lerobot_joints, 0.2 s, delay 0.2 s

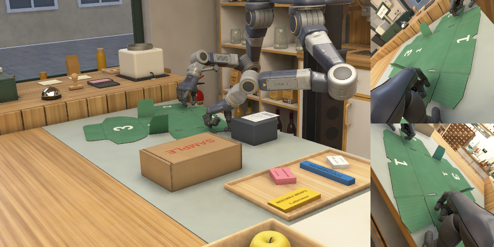R joints 90 35 -96 107 58 -63 -34, 426 -189 805, 8 8 -99, 70 71 11, 30, tips 16 16 107, 16 78 107, 6 43 74, -10 40 66, -22 39 60. L joints 84 55 -108 108 65 -45 -20, 424 187 805, 8 -8 -99, -70 70 -11, 31, tips 16 -15 107, 16 -78 108, 6 -44 75, -10 -40 66, -21 -39 59. Torso joints 553. Base. Camera 956 1789 1338, -24 -93 -28, -96 26 -5
{"right_j1.pos": 89.7, "right_j2.pos": 34.8, "right_j3.pos": -96.2, "right_j4.pos": 107.1, "right_j5.pos": 57.8, "right_j6.pos": -63.0, "right_j7.pos": -33.5, "right_grip.pos": 31, "right_thumb_x.pos": 15.5, "right_thumb_y.pos": 15.6, "right_thumb_z.pos": 107.3, "right_index_x.pos": 15.9, "right_index_y.pos": 78.0, "right_index_z.pos": 107.2, "right_middle_x.pos": 6.5, "right_middle_y.pos": 43.2, "right_middle_z.pos": 74.4, "right_ring_x.pos": -10.0, "right_ring_y.pos": 40.0, "right_ring_z.pos": 66.0, "right_little_x.pos": -21.7, "right_little_y.pos": 39.2, "right_little_z.pos": 59.6, "left_j1.pos": 83.9, "left_j2.pos": 54.5, "left_j3.pos": -107.5, "left_j4.pos": 107.5, "left_j5.pos": 64.9, "left_j6.pos": -45.2, "left_j7.pos": -20.4, "left_grip.pos": 32, "left_thumb_x.pos": 16.0, "left_thumb_y.pos": -15.4, "left_thumb_z.pos": 107.0, "left_index_x.pos": 15.8, "left_index_y.pos": -78.3, "left_index_z.pos": 107.8, "left_middle_x.pos": 6.4, "left_middle_y.pos": -43.7, "left_middle_z.pos": 74.6, "left_ring_x.pos": -9.9, "left_ring_y.pos": -39.9, "left_ring_z.pos": 65.8, "left_little_x.pos": -21.4, "left_little_y.pos": -39.2, "left_little_z.pos": 59.3, "t1.pos": 552.7, "forward.pos": 0.0, "left.pos": 0.0, "turn_left.pos": 0.0}

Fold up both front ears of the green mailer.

{"right_j1.pos": 89.8, "right_j2.pos": 34.4, "right_j3.pos": -96.9, "right_j4.pos": 106.4, "right_j5.pos": 57.3, "right_j6.pos": -62.4, "right_j7.pos": -33.9, "right_grip.pos": 31, "right_thumb_x.pos": 15.7, "right_thumb_y.pos": 15.2, "right_thumb_z.pos": 107.3, "right_index_x.pos": 15.8, "right_index_y.pos": 78.1, "right_index_z.pos": 107.2, "right_middle_x.pos": 6.5, "right_middle_y.pos": 43.3, "right_middle_z.pos": 74.9, "right_ring_x.pos": -10.1, "right_ring_y.pos": 39.5, "right_ring_z.pos": 66.0, "right_little_x.pos": -21.4, "right_little_y.pos": 38.5, "right_little_z.pos": 59.3, "left_j1.pos": 83.7, "left_j2.pos": 53.9, "left_j3.pos": -108.1, "left_j4.pos": 106.9, "left_j5.pos": 64.3, "left_j6.pos": -44.7, "left_j7.pos": -20.5, "left_grip.pos": 32, "left_thumb_x.pos": 15.9, "left_thumb_y.pos": -15.1, "left_thumb_z.pos": 106.8, "left_index_x.pos": 15.5, "left_index_y.pos": -78.4, "left_index_z.pos": 107.8, "left_middle_x.pos": 6.4, "left_middle_y.pos": -43.7, "left_middle_z.pos": 74.7, "left_ring_x.pos": -9.9, "left_ring_y.pos": -39.8, "left_ring_z.pos": 65.7, "left_little_x.pos": -21.2, "left_little_y.pos": -39.2, "left_little_z.pos": 59.4, "t1.pos": 552.6, "forward.pos": -0.1, "left.pos": 0.0, "turn_left.pos": 0.0}
